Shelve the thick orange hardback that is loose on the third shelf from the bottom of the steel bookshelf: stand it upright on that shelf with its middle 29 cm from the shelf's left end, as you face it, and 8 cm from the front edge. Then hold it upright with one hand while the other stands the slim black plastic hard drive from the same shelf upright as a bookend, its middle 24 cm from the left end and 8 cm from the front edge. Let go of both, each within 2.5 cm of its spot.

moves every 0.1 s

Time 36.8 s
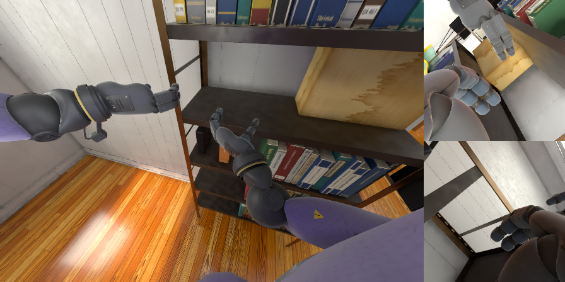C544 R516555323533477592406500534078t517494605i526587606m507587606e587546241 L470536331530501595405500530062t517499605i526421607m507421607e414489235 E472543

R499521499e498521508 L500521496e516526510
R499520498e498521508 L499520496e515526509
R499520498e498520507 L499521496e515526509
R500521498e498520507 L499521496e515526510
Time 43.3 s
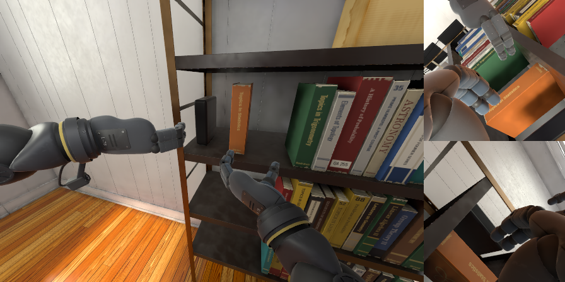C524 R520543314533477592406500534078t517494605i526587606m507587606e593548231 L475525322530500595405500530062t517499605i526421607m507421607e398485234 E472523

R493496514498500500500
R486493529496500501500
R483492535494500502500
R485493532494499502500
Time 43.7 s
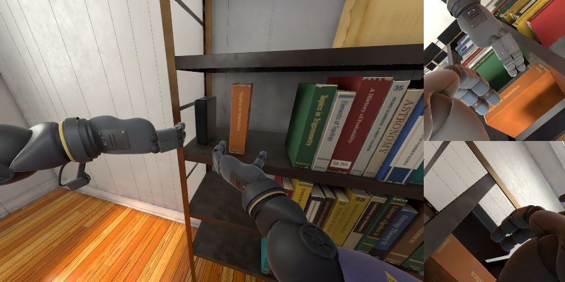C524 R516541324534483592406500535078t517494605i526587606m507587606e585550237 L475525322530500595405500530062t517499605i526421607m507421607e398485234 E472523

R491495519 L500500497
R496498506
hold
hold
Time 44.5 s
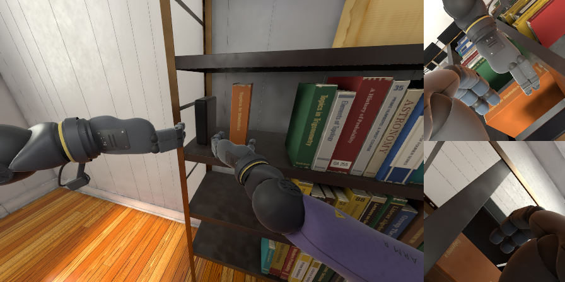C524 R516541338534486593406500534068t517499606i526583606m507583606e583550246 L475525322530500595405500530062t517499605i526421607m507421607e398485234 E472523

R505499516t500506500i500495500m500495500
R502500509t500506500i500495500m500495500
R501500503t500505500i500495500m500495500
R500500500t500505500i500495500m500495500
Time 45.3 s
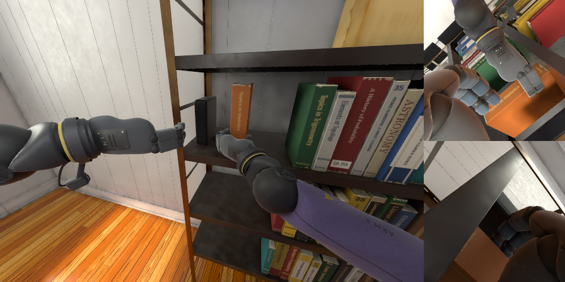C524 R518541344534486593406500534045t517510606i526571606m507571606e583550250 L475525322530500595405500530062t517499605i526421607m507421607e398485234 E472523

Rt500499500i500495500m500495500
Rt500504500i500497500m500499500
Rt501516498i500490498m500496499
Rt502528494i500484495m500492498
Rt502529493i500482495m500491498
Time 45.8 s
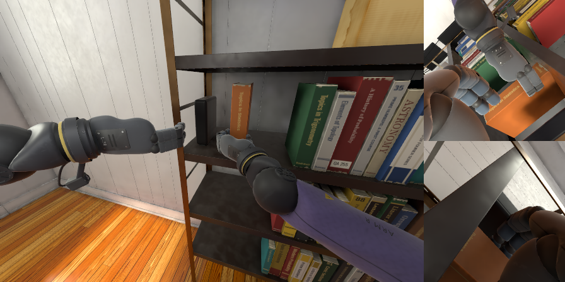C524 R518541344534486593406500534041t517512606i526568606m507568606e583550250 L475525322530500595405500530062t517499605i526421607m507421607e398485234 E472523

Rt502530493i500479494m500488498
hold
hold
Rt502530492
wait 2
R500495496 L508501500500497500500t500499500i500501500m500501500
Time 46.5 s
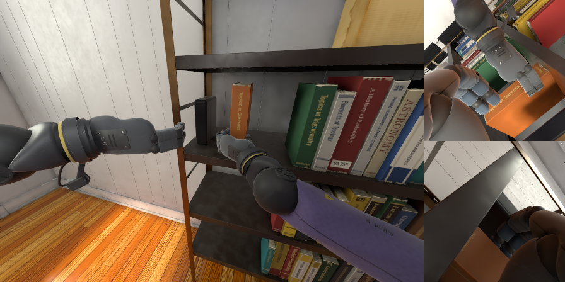C524 R518541344534486593406500534040t517513606i526568607m507568607e583550250 L475525322529500596404500529062t517499605i526421607m507421607e398485234 E472523

R502491493502500499500 L517503502500495500500
R505491489503500499500 L521503503500494499500
R509495484504501499500e511497497 L520502504500494499500
R516497479505501499500e517495491 L518502504500495500500
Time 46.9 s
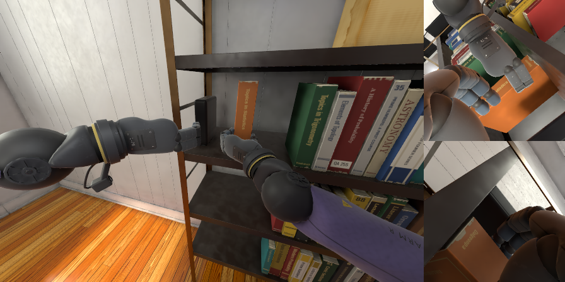C524 R521539339533482593406500534040t518512606i526568607m507568607e587549247 L483526325521500598402500521061t517498605i526422607m507422607e402495234 E472523

R521498476505501498500 L518502505500495500500
R525498474505501498500 L517501506500495500500
R526499474505501498500 L515501506500495500500
R526499479505501498500 L511500507500496500500
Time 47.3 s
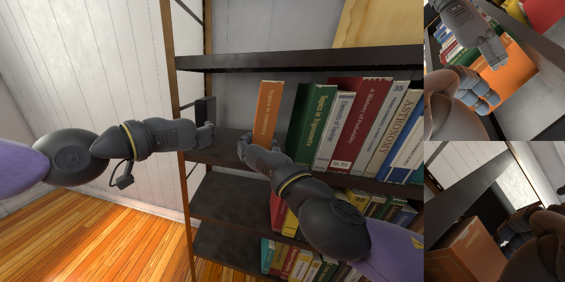C524 R531539329533476591406500534040t518512606i526568607m507568607e598546238 L489527329515500599401500515061t517498605i526422607m507422607e408506235 E472523

R524499483504501499500 L510499508500496500500
R521499488503501499500 L508498509501496500500
R519500491 L508498509501497500500
R516500494502501499500 L507497510500497500500
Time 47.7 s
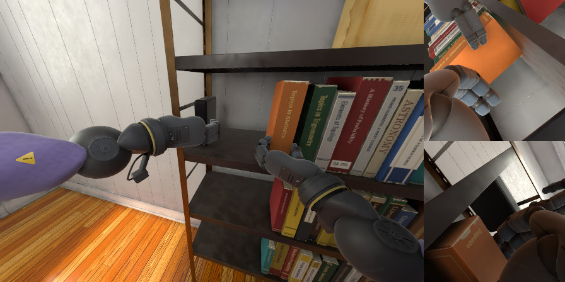C524 R540539324533473591406500534040t519512606i526568607m507568607e607540233 L492527336510499599401500510061t517498605i526422607m507422607e414508237 E472523

R512501495 L507497511500497500500
R508505496 L507498511500497500500
R504508497t499529492 L507498509500497500500
R501507498 L505498503
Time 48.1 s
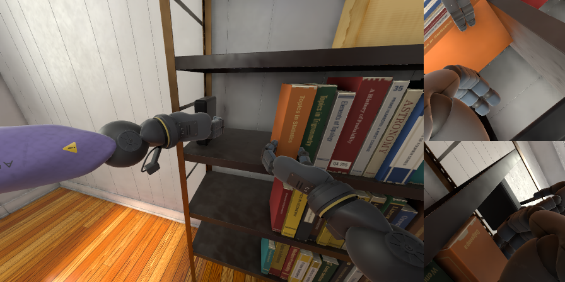C524 R543541323533472590406500534040t517513606i526568607m507568607e610538232 L494527342506500600400500506061t517498605i526422607m507422607e421508241 E472523

L502498497
hold
hold
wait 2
L502498493
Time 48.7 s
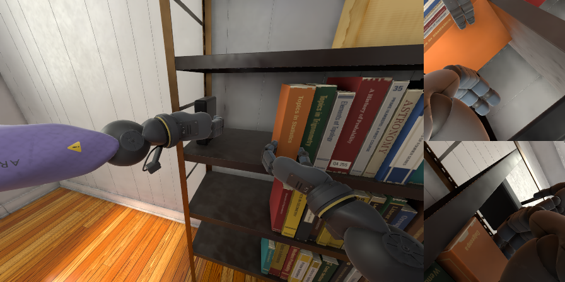C524 R543541324533472590406500535040t516513606i526568607m507568607e610538232 L494527343506500600400500506061t517498605i526422607m507422607e421508242 E472523

L501498492
L501498492
hold
hold
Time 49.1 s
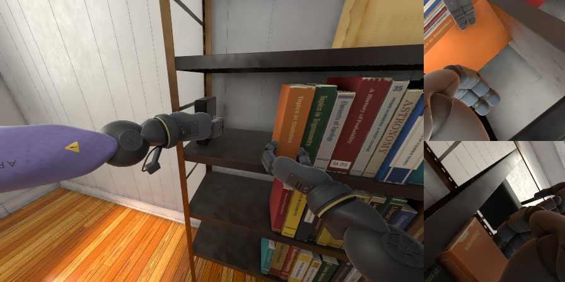C524 R543541324533472590406500535040t516513606i526568607m507568607e610538232 L494527342506500600400500506061t517498605i526422607m507422607e421508242 E472523

L501499509
L501499524
L501497527e542471526
L500498522e544483519
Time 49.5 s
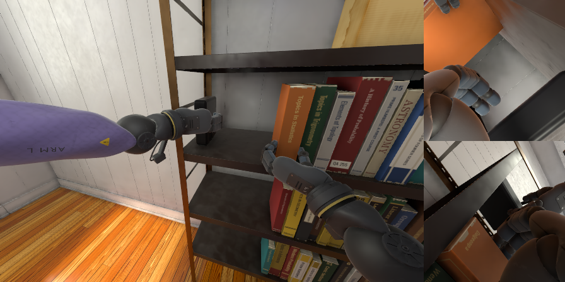C524 R543541324534472590406500535040t516513606i526568607m507568607e610538232 L494527354506499600400500506061t517498605i526422607m507422607e429499248 E472523

L499499513e539491513
L500498506
L500500498
L500500494499499500500
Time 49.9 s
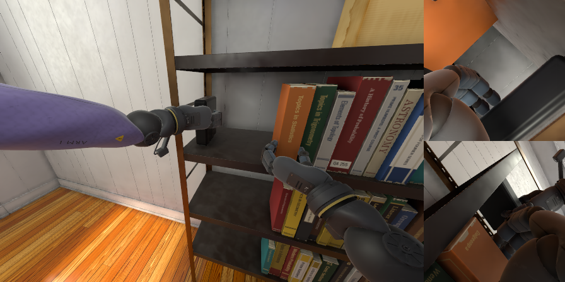C524 R543541324534472590406500535040t516513606i526568607m507568607e610538232 L494526358507500600400500507061t517498605i526422607m507422607e436497251 E472523

hold
hold
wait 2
Lt500494500i500505500m500505500
L500500493
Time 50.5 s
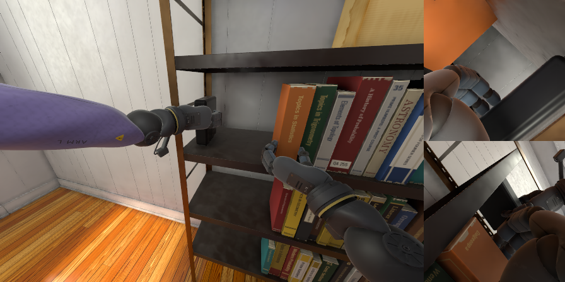C524 R543541324534472590406500535040t516513606i526568607m507568607e610538232 L494526358506500600400500506060t517498605i526422607m507422607e436497251 E472523

Lt500494500i500505500m500505500
L500500493t500495500i500505500m500505500
Lt500495500i500505500m500505500
Lt500495500i500505500m500505500
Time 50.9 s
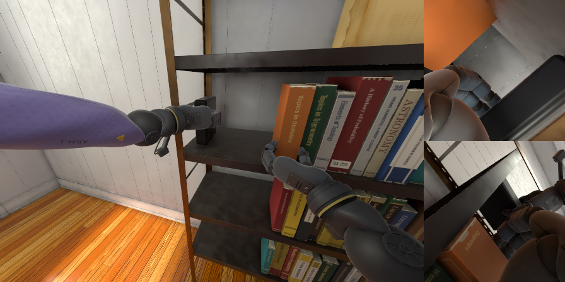C524 R543541324534472590406500535040t516513606i526568607m507568607e610538232 L494526359506500600400500506045t517491605i526430607m507430607e437497251 E472523

Lt500501500i500505500m500505500
Li500505500m500505500
Rt503529492 Li500505500m500505500
Li500506500m500506500
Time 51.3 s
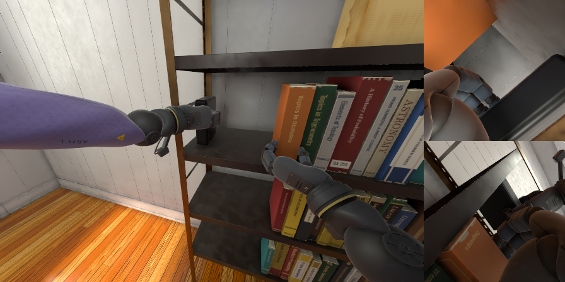C524 R543541324534472590406500535040t516513606i526568607m507568607e610538232 L494526359506500600400500506041t517491605i526435607m507435607e437497251 E472523

Lt500498500i500501499m500501499
Lt500487499i500507498m500503499
Lt501475497i500513496m500507498
Lt502470493i500519493m500510497
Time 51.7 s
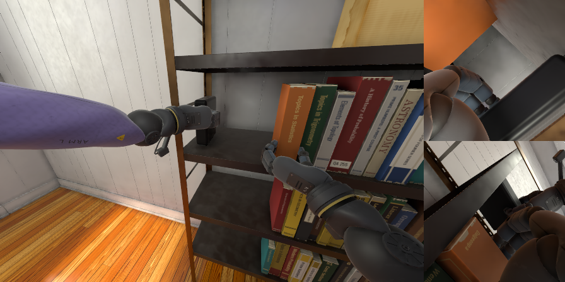C524 R543541324534472590406500535040t517513606i526568607m507568607e610538232 L494526359506500600400500506037t517489605i526436607m507436607e437497251 E472523

Li500520493m500511497
Lt502471493i500522492m500513496
Lt502472493
hold
hold
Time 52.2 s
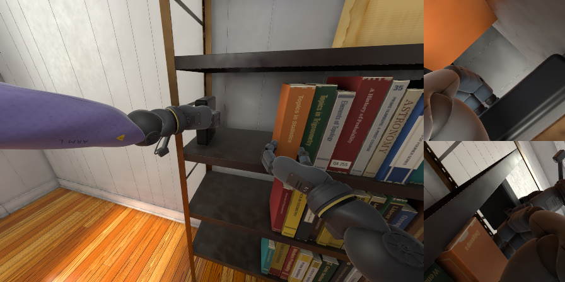C524 R543541324534472590406500535040t517513606i526568607m507568607e610538232 L494526359506500600400500506035t517487605i526436607m507436607e437497251 E472523

L500496491500501499500
L502492489500502499500e509500502
L507492486500503499500e508503501
L512495482500504498500e510505500
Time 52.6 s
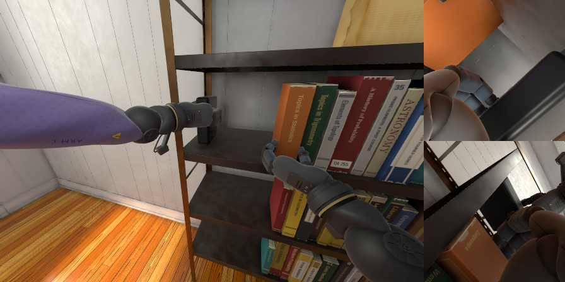C524 R543541324534472590406500535040t517513606i526568607m507568607e610538232 L496524356509501600400501509035t517487605i526437607m507437607e434497250 E472523

L519497479500505498500e512507500
L525498476500505498500e514510500
L530499475499505498500e516509500
L532499474499506498500
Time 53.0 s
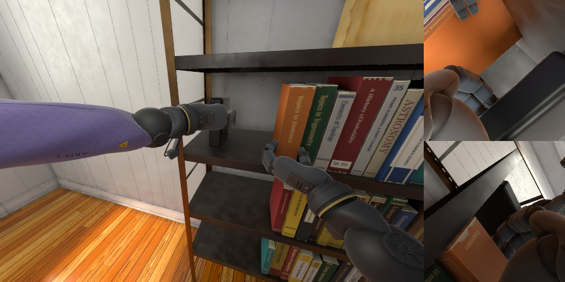C524 R543541324533472590406500535040t517513606i526568607m507568607e610538232 L507524349516501599401503516035t517487605i526437607m507437607e433502248 E472523

L534499475500506498500
L533499476500505498500
L529500479500504498500
L527500482500504498500
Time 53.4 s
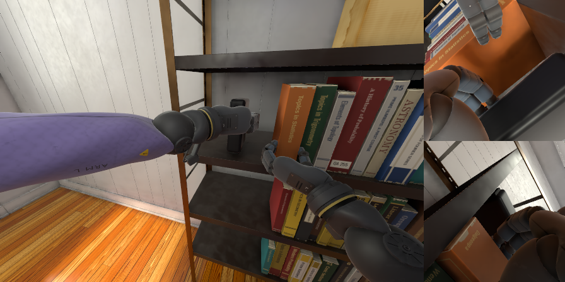C524 R543541324533472590406500535040t517513606i526568607m507568607e610538232 L518524342522501598403504522035t516488605i526437607m507437607e437507247 E472523

L524499485500503498500
R499500498501500500500 L522500487500503498500
L518501488
L514502490500502499500
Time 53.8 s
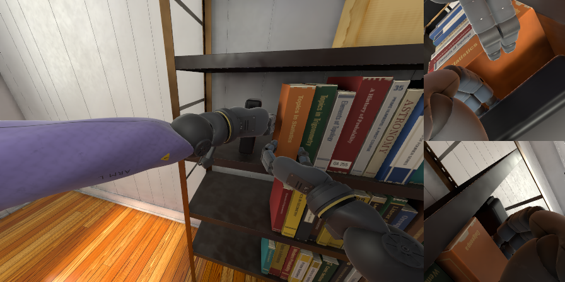C524 R543541324533472590406500535040t517513606i526568607m507568607e610538232 L527524339525500597403505525035t515488605i526438606m507438606e442509247 E472523

L509505491
L505509493t506470493i500519493m500511497
L503509494
hold
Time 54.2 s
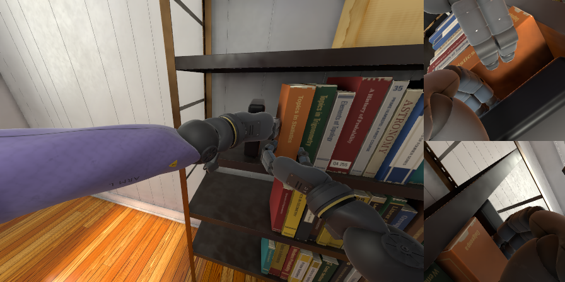C524 R543541324533472590406500535040t517513606i526568607m507568607e610538233 L529526338526499597404505526034t517488605i526438606m507438607e444510247 E472523

hold
L500498494498501499500
L499493492498503498500
L499492489500506497500
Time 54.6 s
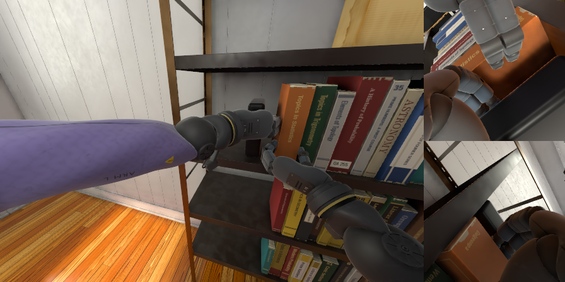C524 R543541324533472590406500535040t517513606i526568607m507568607e610538232 L529525338529500596404507529034t518488606i526438607m507438607e443508248 E472523

L499494487501508497500
L499497486500510498500e507481508
L500498486500511498500e511484507
L501498489500509499500t500470493e515488507
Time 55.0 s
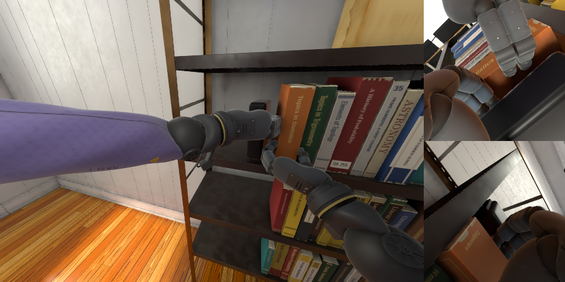C524 R543541324533472590406500535040t517513606i526568607m507568607e610538232 L530524334542499591410509542034t519488606i526438607m507438607e440502250 E472523

L503499493500506499500e519492506
R500500498 L502501497500502499500e521498504
L501503500500499500500e521503501
L500505500500498501500e520505501
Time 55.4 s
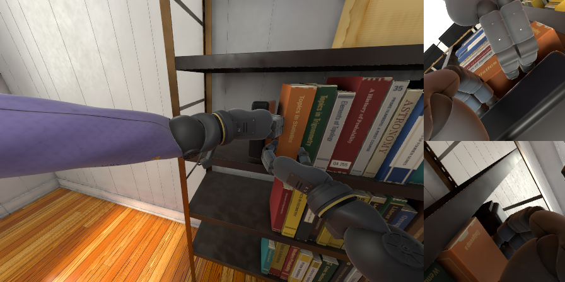C524 R544541324533472590406500535040t517512606i526568607m507568607e610538233 L531524334545499590411508544034t518488606i526438607m507438607e441501251 E472523

L499508499500497501500e519503501
Le518502501
hold
hold
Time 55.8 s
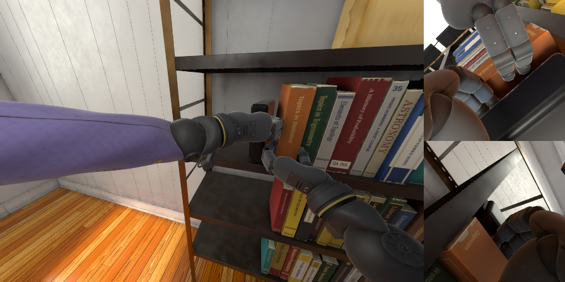C524 R544541324533472590406500535040t517512606i526568607m507568607e610538233 L531525334543499590410508543034t518488606i526438607m507438607e442502250 E472523

L499503499500499501500
hold
L499503498
L499503498500498501500
L498503499500496503500
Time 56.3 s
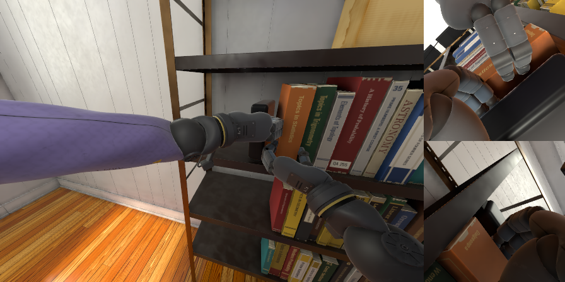C524 R544541324533472590406500535040t517512606i526568607m507568607e610538233 L531525334544499590410507544034t518488606i526438607m507438607e442502250 E472523

L496502500500493505500
L495502501501491506500
L495503502501491505500t499471492
L497504503500495503500
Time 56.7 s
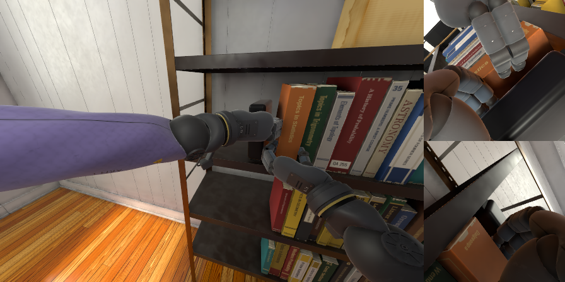C524 R544541324533472590406500535040t517512606i526568607m507568607e610538233 L530525335536500593407502536034t521488606i526438607m507438607e440505249 E472523

L498505503499498501500
L498507503t496470492
L498509502500498501500
hold
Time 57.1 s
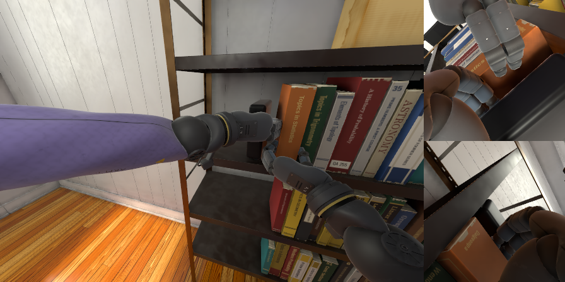C524 R544541324533472590406500535040t517512606i526567607m507567607e610538233 L530526336537499593407503537034t518488606i526438607m507438607e442504250 E472523

hold
hold
L498508500t499485498i500510497m500505499
Lt501500500i500501500m500500501
L497508500t500502500i500498500m500498500
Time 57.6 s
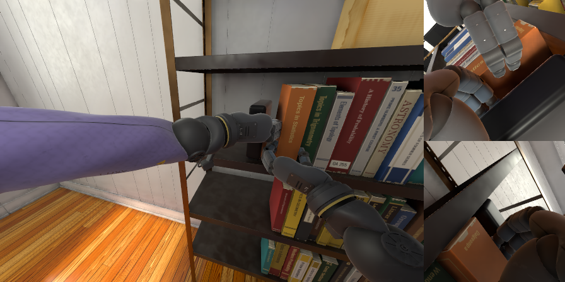C524 R544541324533472590406500535040t517512606i526567607m507567607e610538233 L530526336537499593407503537036t517489606i526438607m507438607e442504250 E472523

Lt501503500i500496500m500496500
L496505498t501507499i500489499m500489499
L496502496t500506499i500488499
L495501492t499502500i500490499m500494500
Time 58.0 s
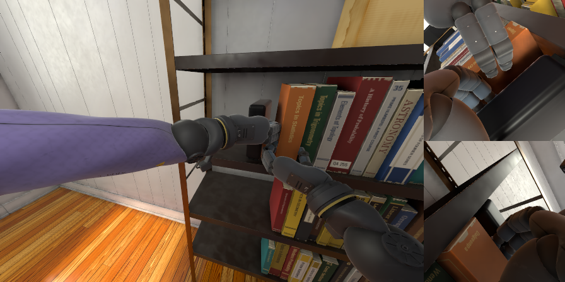C524 R543541324533472590406500535040t517512606i526567607m507567607e610538233 L529528337536500593407502536051t518495605i526428606m507428606e442504249 E472523

L495501486t499498500i500493499m500498500
L490502477
L486501473i500499500
L490501480i500502500
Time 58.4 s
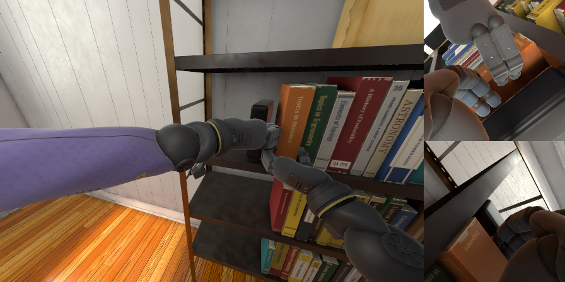C524 R543541324533472590406500535040t517512606i526567607m507567607e610538233 L525528330535500594406501535053t517493605i526424606m507424606e433509245 E472523

L497501490
hold
Li500501500
hold
hold
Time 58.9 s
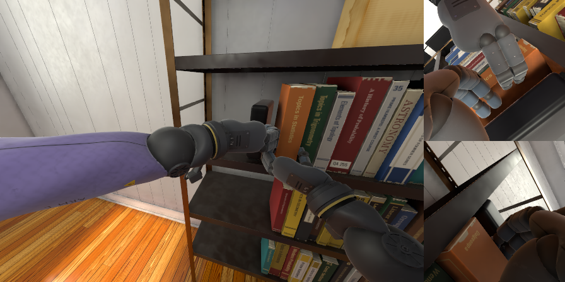C524 R543541324533472590406500535040t517512606i526567607m507567607e610538233 L524528328535500594406501535051t517493605i526426606m507426606e432510244 E472523

R499502498500500500500t501516498i500490498m500494499 L490498489
Rt499500500i500499500m500499500 L480496481
Rt500498500i500502500m500502500 L473499479
Rt501496500i500504500m500504500 L472501482
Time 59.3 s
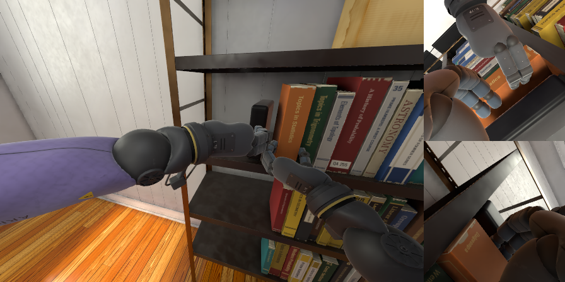C524 R543542324533472590406500535044t516509606i526569607m507569607e610538233 L515527322535500594406501535051t517493605i526426606m507426606e423512240 E472523

R500501498t501491500i500509500m500509500 L467503485
R500500497t501493500 L463504487
R499500493t500497500i500504500m500504500 L459507490
R496500488t500501500 L460508492
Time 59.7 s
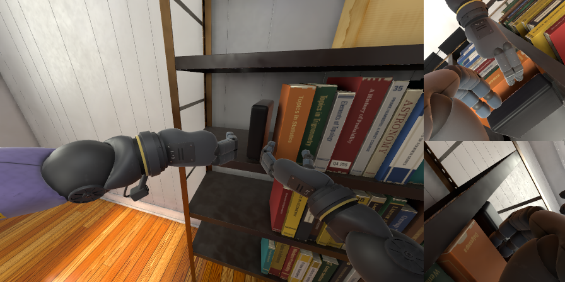C524 R543542322533472590406500535058t517503606i526577607m507577607e610538232 L499529318535500594406501535051t517493605i526426606m507426606e410509235 E472523

R493500477i500499500m500499500 L474506495
R489500470500499500500 L491502497
R486500480500494500500
R484500495501489500500
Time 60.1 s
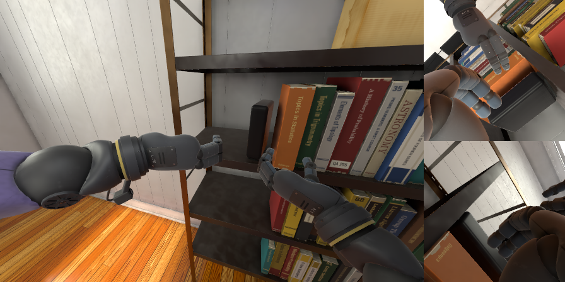C524 R538542314528472592404500529056t517504606i526576607m507576607e610538228 L495530318535500594406501535051t517493605i526427606m507427606e406506233 E472523

R483500503501486500500 L500501498
R485500505500486499500
R492499508500491499500
R499500511
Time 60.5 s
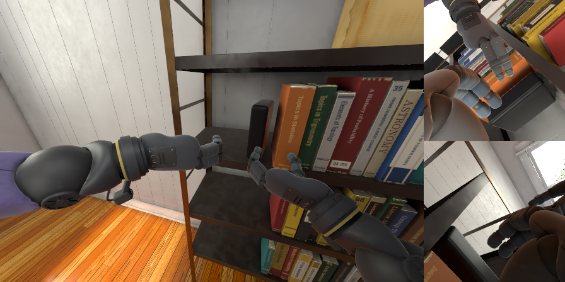C524 R533542317514472595401500514056t517504606i526576607m507576607e614535236 L495530318535500594406501535051t517493605i526427606m507427606e406506233 E472523

R503500513
R504500513
R504500511
R503499509t500501500
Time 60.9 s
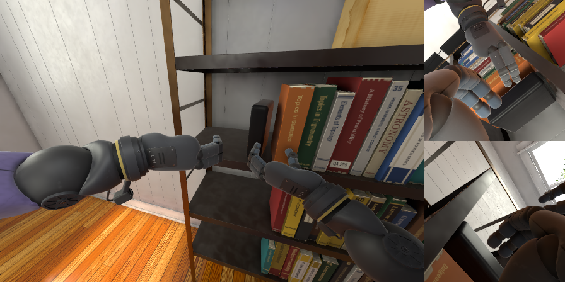C524 R535542323514472595401500514056t517504606i526576607m507576607e614535239 L495530318535500594406501535051t517493605i526427606m507427606e406506233 E472523

R502499505
R500499499
R496500487
R492500474
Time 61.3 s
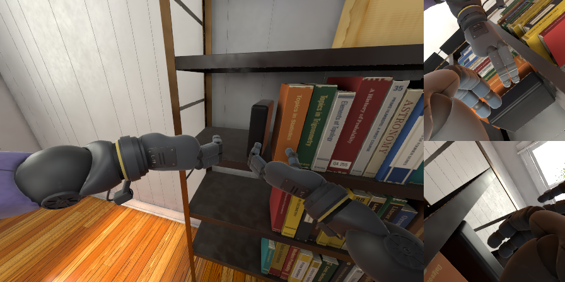C524 R535542320514472595401500514055t517505606i526576607m507576607e614535239 L495530318535500594406501535051t517493605i526427606m507427606e406506233 E472523

R492501468
R495501467
R501503467
R505504467
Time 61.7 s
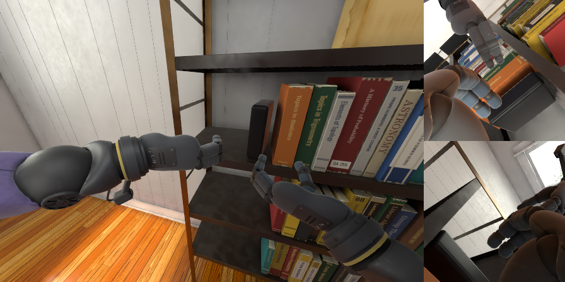C524 R534542307514472595401500514055t517505606i526576607m507576607e615534231 L495530318535500594406501535051t517493605i526427606m507427606e406506233 E472523

R510505468
R512506469
R508504480
R503501492
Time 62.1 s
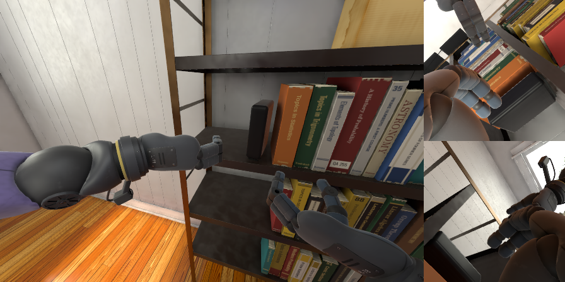C524 R538544297513472595401500514055t517505606i526576607m507576607e620529227 L495530318535500594406501535051t517493605i526427606m507427606e406506233 E472523

hold
hold
hold
hold
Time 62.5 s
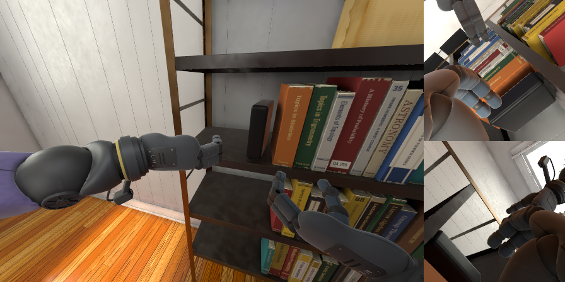C524 R538544297513472595401500514055t517505606i526576607m507576607e620529227 L495530318535500594406501535051t517493605i526427606m507427606e406506233 E472523

hold
hold
hold
hold
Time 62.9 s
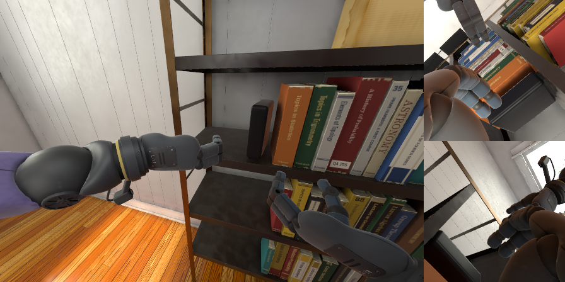C524 R538544297514472595401500514055t517505606i526576607m507576607e620529227 L495530318535500594406501535051t517493605i526427606m507427606e406506233 E472523

done
